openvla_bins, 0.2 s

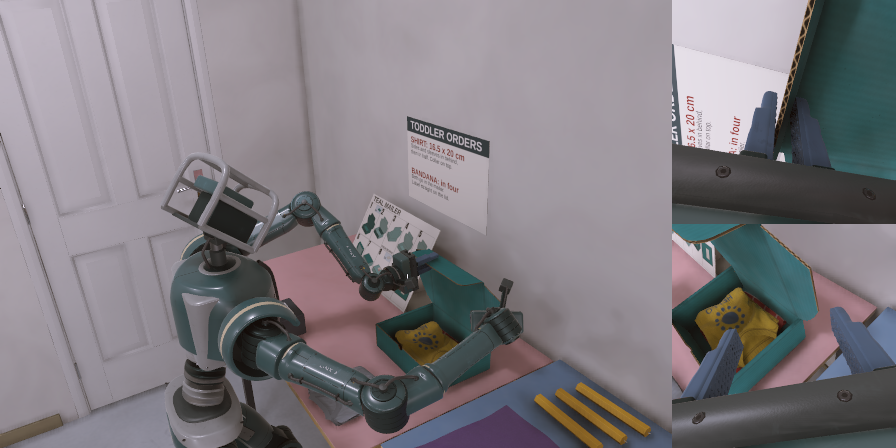R 379 229 1368, 17 9 98, 99 -1 -16, 77. L 278 101 1598, 87 -34 36, 16 88 44, 14. Base. Camera 1055, -8 -91 -41

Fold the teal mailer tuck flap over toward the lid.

128 128 128 128 128 128 179 128 130 129 135 134 115 30 128 128 128
